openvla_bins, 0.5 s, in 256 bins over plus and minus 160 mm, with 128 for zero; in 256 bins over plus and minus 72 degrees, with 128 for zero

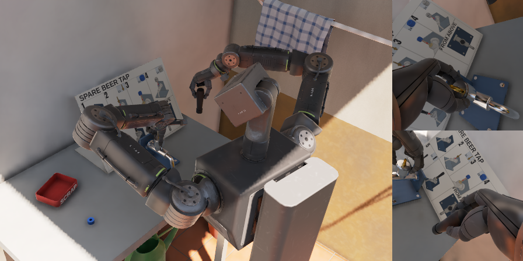R 16 -131 1688, -7 80 60, -97 -19 14, 21, tips 13 22 105, 20 56 106, 5 56 106, -9 36 47, -18 35 43. L -131 31 1615, -6 80 59, 24 59 -77, 31, tips 13 -17 104, 20 -61 105, 5 -62 105, -8 -34 52, -17 -33 47. Base. Camera 1130, 6 -80 -60

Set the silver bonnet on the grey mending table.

128 128 128 128 128 128 18 128 131 127 128 127 128 128 126 127 128 128 128 128 128 129 127 127 127 135 44 64 53 128 128 128 128 128 128 128 128 128 128 128 126 128 128 127 128 128 128
